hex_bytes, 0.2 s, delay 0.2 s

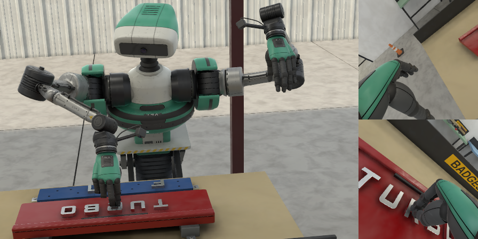R -205 738 1459, 0 100 -1, 11 -1 -99, 0, tips 14 40 124, 23 46 124, 6 47 124, -10 42 58, -22 41 53. L 274 480 1711, 0 100 0, -11 0 99, 96, tips 15 12 123, 21 -106 124, 4 -106 125, -13 -107 122, -28 -104 102. Base. Camera 811, -1 32 95, 100 4 0

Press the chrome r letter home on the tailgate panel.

6927F67C3800800800FFF800800800800800800800800800800800800800800800800800800800800800000800800800800800800800800800800800800800800800800800800
